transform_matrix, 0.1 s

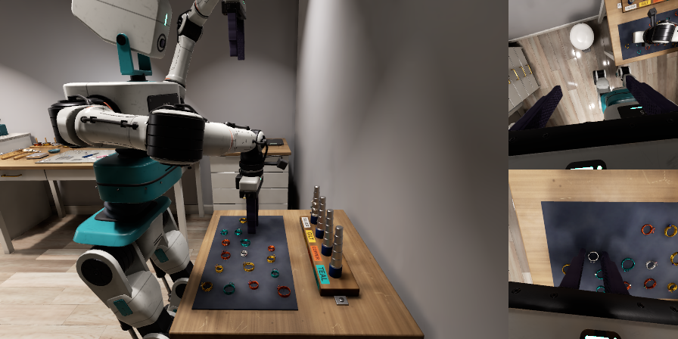R 417 -88 15, 0 0 -100, -5 -100 0, 32. L 340 180 514, 0 0 -100, 0 -100 0, 128. Base. Camera 511 -769 420, -12 94 -31, 99 12 -2
right matrix: 0.999 -0.045 -0.002 0.417 -0.045 -0.999 -0.001 -0.088 -0.002 0.001 -1.000 0.015; gripper: 0.032
left matrix: 1.000 0.002 0.001 0.340 0.002 -1.000 -0.001 0.180 0.001 0.001 -1.000 0.514; gripper: 0.128
base: 0.000 0.000 0.000

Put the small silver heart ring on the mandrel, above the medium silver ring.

right matrix: 0.999 -0.044 0.000 0.416 -0.044 -0.999 0.000 -0.088 0.000 0.000 -1.000 0.013; gripper: 0.000
left matrix: 1.000 0.002 0.000 0.340 0.002 -1.000 -0.001 0.180 0.000 0.001 -1.000 0.514
